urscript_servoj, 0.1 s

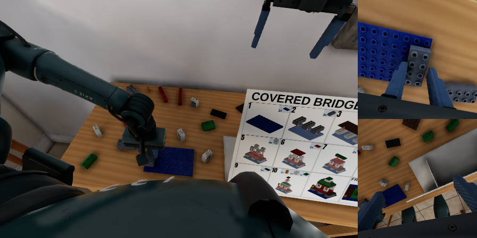R joints 111 15 -88 70 -73 103 -123, 507 -56 345, 0 1 -100, 0 -100 -1, 110. L joints 96 55 -125 134 -110 67 -82, 297 210 38, 0 2 -100, -27 96 2, 31. Torso joints 351. Base. Head 22 50. Camera 100 28 514, 59 24 -77, 37 -93 0
servoj([1.9433, 0.2653, -1.5425, 1.2213, -1.2689, 1.8005, -2.1440]) # right
rq_move(0) # right
servoj([1.6680, 0.9580, -2.1833, 2.3397, -1.9240, 1.1750, -1.4265]) # left
rq_move(182) # left
set_torso([0.351])
set_base([0.000, 0.000, 0.0000])
set_head([0.3804, 0.8783])

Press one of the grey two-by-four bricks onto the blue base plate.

servoj([1.6703, 0.9600, -2.1820, 2.3411, -1.9201, 1.1756, -1.4284]) # left
rq_move(164) # left
set_base([0.000, 0.000, 0.0002])
set_head([0.3791, 0.8781])
